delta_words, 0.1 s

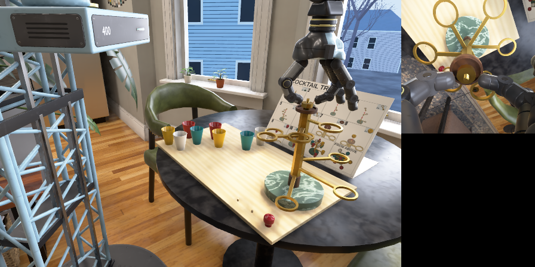R 289 207 663, 0 100 0, 100 0 3, 32, tips 0 -31 158, 30 102 173, 0 24 161, -30 102 173. Base. Camera 513, 0 41 91, 100 1 0

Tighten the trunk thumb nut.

R right 0 ccw 20 open 3t500501500i500516489m500504500r500516490 B500500500
